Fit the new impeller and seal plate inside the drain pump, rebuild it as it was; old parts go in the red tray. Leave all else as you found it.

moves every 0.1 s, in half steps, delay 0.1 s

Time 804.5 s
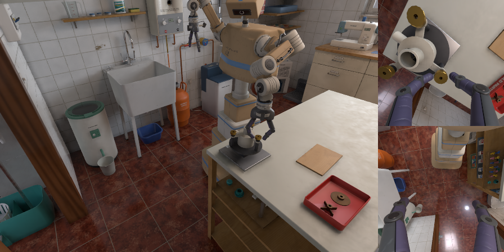C533 R505576604500600500538500408126t500426646i500574647e522511657 L570636438500600500598500482032t500525646i500476647e602551481

L500496504501386502500
L500496504500386500500e494500502
L503496505500390500500
L502496503500408500500e494500502
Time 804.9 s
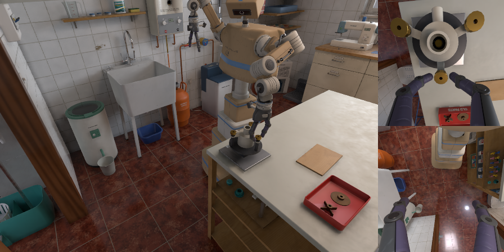C533 R505576604500600500538500408126t500426646i500574647e522511657 L570637438500600500579500561032t500525646i500476647e602551481

L502496503500434500500
L500496504500464500500
hold
hold
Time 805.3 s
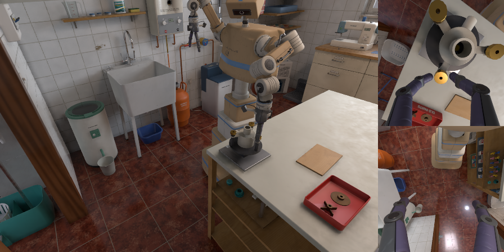C533 R505576604500600500538500408126t500426646i500574647e522511657 L570636438500600500539500592032t500525646i500476647e602551481

hold
Lt500495500i500505500
hold
Lt500495500i500505500
L502496503500504500500t500495500i500505500
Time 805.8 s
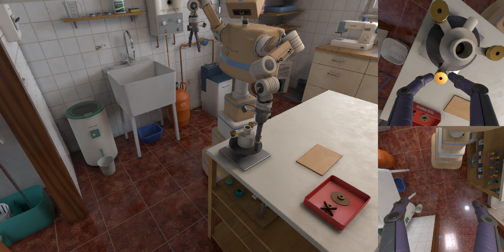C533 R505576604500600500538500408126t500426646i500574647e522511657 L570637438500600500539500592026t500521646i500479647e602551481

L502496503500524500500t500498499i500504499
L502496503500548500500t500493497i500511496
L502496503498578501500t500489495i500518493
L503496505498600501500t500487495i500519492
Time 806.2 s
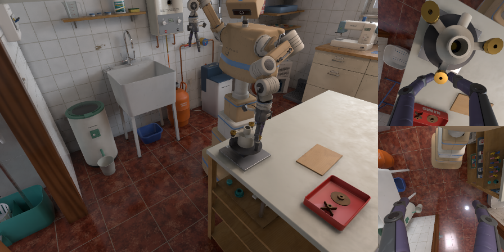C533 R505576604500600500538500408126t500426646i500574647e522511657 L570637438500600500555500584023t500520646i500481647e602550481

L503494505500610500500
L502494503499614498500i500519493
L502494503499616498500
L502494503500616500500
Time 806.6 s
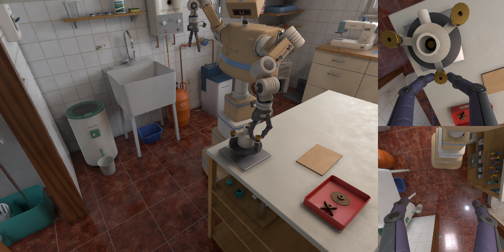C533 R505576604500600500538500408126t500426646i500574647e522511657 L570637438500600500598500521021t500519645i500481646e601547482

L502496503500616500500
L503496505498614501500
L503496505498614501500
L502494503500614500500
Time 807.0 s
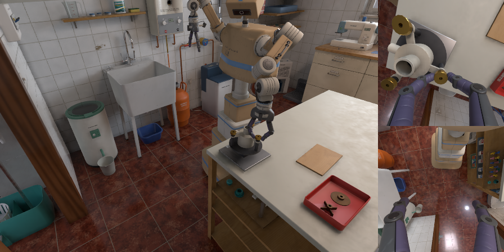C533 R505576604500600500538500408126t500426646i500574647e522511657 L570637438500600500580500440021t500519645i500481646e600543484

L502496503499614498500
L502496503499614498500
L503494505498616501500
L503496505498614501500
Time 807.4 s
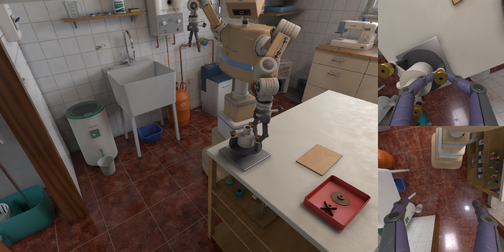C533 R505576604500600500538500408126t500426646i500574647e522511657 L570637438500600500509500400021t500519645i500481646e597540486

L502496503500612500500
L502496503499614498500
L502496503498614501500
L502496503498614501500
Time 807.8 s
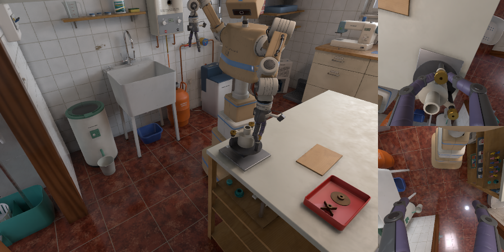C533 R505576604500600500538500408126t500426646i500574647e522511657 L570637438500600500431500428021t500519646i500482646e593537488

L502496503500612500500
L502496503500614500500e493506500
L502496503500614500500e502506496
L502496503498616501500e501504497
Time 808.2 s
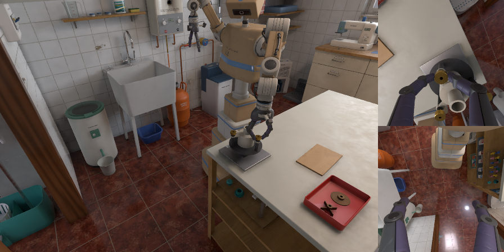C533 R505576604500600500538500408126t500426646i500574647e522511657 L570637438500600500400500492021t500520646i500482646e590537489

L502496503498614501500e497504499
L503496505500610500500e496506498
L502496503500590500500
L502496503500566500500e494506499
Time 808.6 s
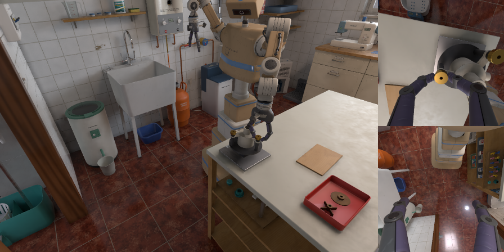C533 R505576604500600500538500408126t500426646i500574647e522511657 L570637438499600500428500569021t500519646i500482646e591537489

L503496505500538500500
hold
hold
Lt500490497i500514495
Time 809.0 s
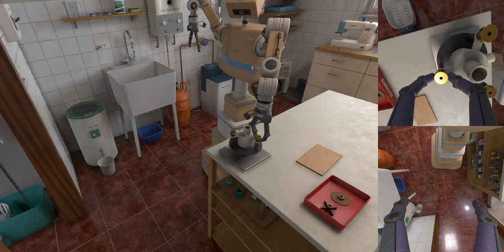C533 R505576604500600500538500408126t500426646i500574647e522511657 L570637438499600500462500593021t500519645i500482646e590537489

L502496503500496500500t500497499i500505499
L502496503500476500500t500501500i500499500
L503496505500450500500t500503500i500497500
L500496504500420500500t500504500i500496500
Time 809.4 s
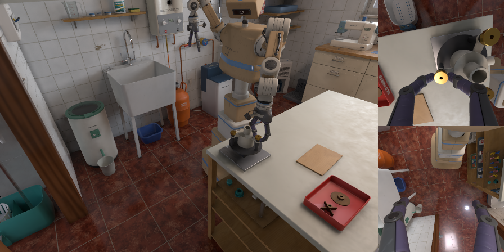C533 R505576604500600500538500408126t500426646i500574647e522511657 L570637438500600500456500590023t500520646i500481647e590537489

L499496503500398500500
L499496503500386500500
L501494502500386500500i500498500
L502494503500384500500i500498500
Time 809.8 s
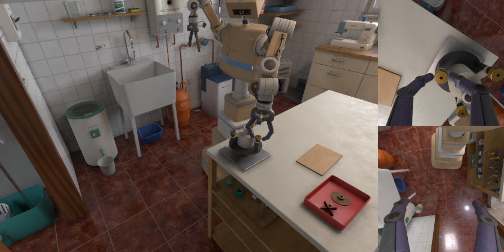C533 R505576604500600500538500408126t500426646i500574647e522511657 L570637438499600500405499531030t500524646i500477647e594538488

L502496503500386500500t500501500
L500496504500386500500
L500496504500384500500
L502496503500386500500
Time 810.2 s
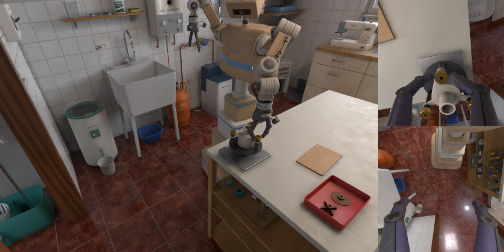C533 R505576604500600500538500408126t500426646i500574647e522511657 L570637438499600500413499450033t500525646i500476647e598540486

L502496503502386499500
L502496503502388499500
L502496503500384500500
L500496504500386500500
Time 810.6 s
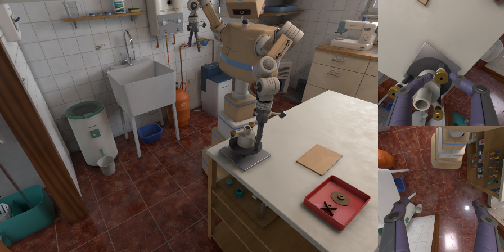C533 R505576604500600500538500408126t500426646i500574647e522511657 L570637438499600500470500405033t500525646i500476647e600543484

L502496503500386500500
L502496503500386500500
L502496503500386500500
L500496504500384500500
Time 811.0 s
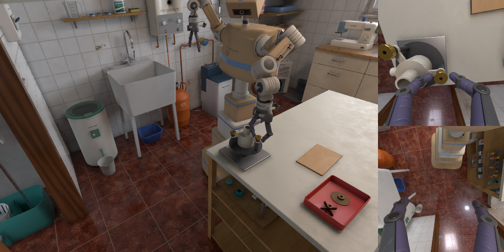C533 R505576604500600500538500408126t500426646i500574647e522511657 L570636438499600499560500420033t500525646i500476647e602546482

L502498503502384499500
L502496503501388502500
L500496504500386500500
L502496503500388500500e491504501
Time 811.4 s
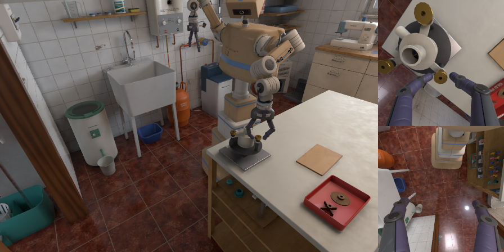C533 R505576604500600500538500408126t500426646i500574647e522511657 L570636438499600500600501492033t500525646i500476647e602550481

L500496504500386500500
L500496504500386500500e494502502
L502496503500388500500
L502496503500408500500e497498502
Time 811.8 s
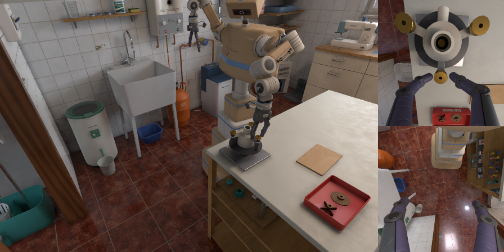C533 R505576604500600500538500408126t500426646i500574647e522511657 L570637438500600500572500569033t500525646i500476647e602551481

L502496503500434500500
L500496504500464500500
hold
L503496505498498501500
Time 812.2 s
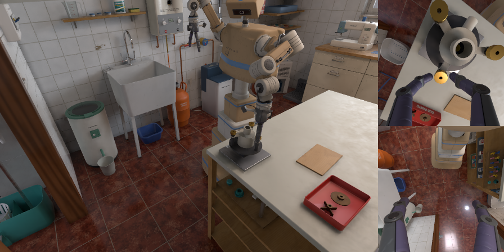C533 R505576604500600500538500408126t500426646i500574647e522511657 L570636438500600500539500592033t500525646i500476647e601550481

hold
L502496503
Lt500496500i500505500
hold
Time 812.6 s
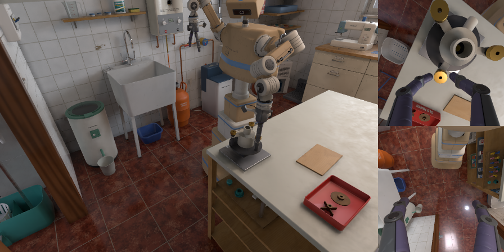C533 R505576604500600500538500408126t500426646i500574647e522511657 L570636438500600500538500592033t500525646i500476647e602550481

L502496503500502500500t500496500i500505500
Lt500496500i500506500
L500496504500504500500t500496500i500503500
L500496504500522500500t500498499i500505498
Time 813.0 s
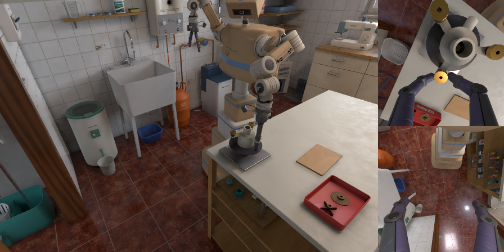C533 R505576604500600500538500408126t500426646i500574647e522511657 L570636438500600500539500592024t500521646i500480647e602550481

L502496503500548500500t500493497i500512495
L502496503500580500500t500489495i500519492
L502496503500604500500t500488495i500520492
L502496506500614500500t500488496
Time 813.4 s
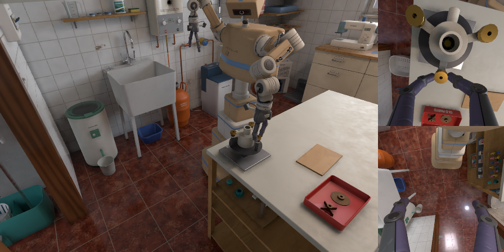C533 R505576604500600500538500408126t500426646i500574647e522511657 L570637437500600500575500566021t500519645i500482646e602549481

L502494506500614500500
L503494505500616500500
L503496505500614500500
L503496505500614500500
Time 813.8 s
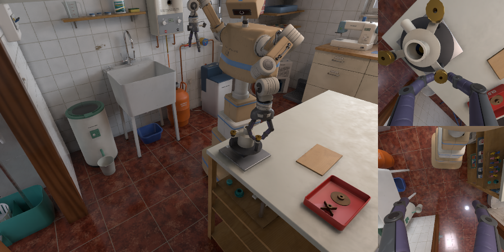C533 R505576604500600500538500408126t500426646i500574647e522511657 L570637437500600500599500488021t500519645i500482646e600545483

L503496505500616500500
L503496505500616500500
L503496505498614501500
L503496505498616501500
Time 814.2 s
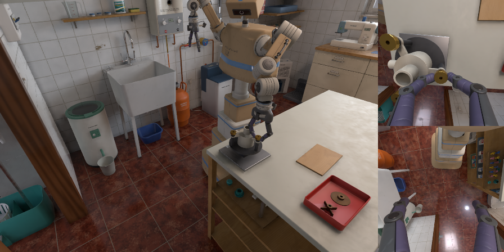C533 R505576604500600500538500408126t500426646i500574647e522511657 L569637438500600500564500423021t500519645i500482646e598542484

L504496502500614500500
L504496502500614500500
L504496502498616501500
L504496502497614499500
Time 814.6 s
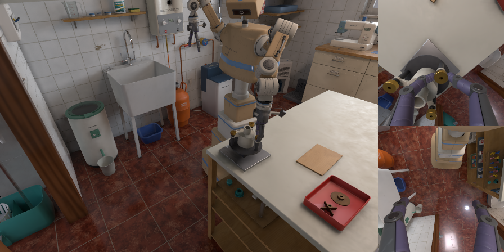C533 R505576604500600500538500408126t500426646i500574647e522511657 L569637438499600501473500404021t500519646i500482646e596539486

L504496502497614499500
L504496502500614500500
L502496503500614500500
L502496503498614501500e489504502
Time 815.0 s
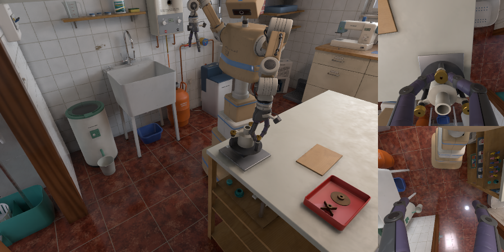C533 R505576604500600500538500408126t500426646i500574647e522511657 L570637438500600501410500456021t500520646i500482646e592537488

L502496503498618501500e496506498
L502496503500618500500
L501496502500616500500e496506498
L501496502498616501500e502506496
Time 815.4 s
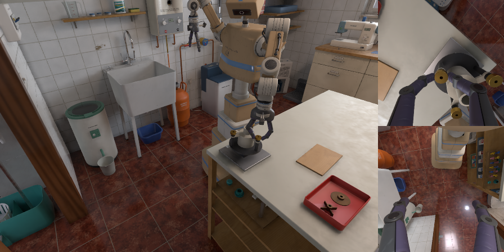C533 R505576604500600500538500408126t500426646i500574647e522511657 L570637438500600500408500539021t500520646i500482646e590537489

L502496503498612501500e500506496
L502496503500594500500
L500496504500568500500
L500496504500538500500
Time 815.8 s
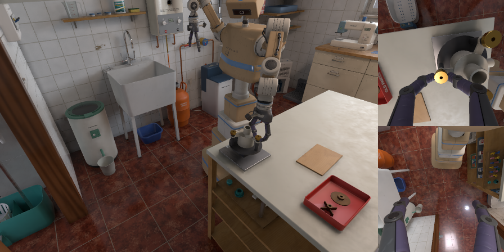C533 R505576604500600500538500408126t500426646i500574647e522511657 L570637438500600500452500588021t500520646i500482646e590537489

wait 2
L499496503
Lt500490497i500514495
L499496503498500501500t500497499i500505499
Lt500501500i500499500
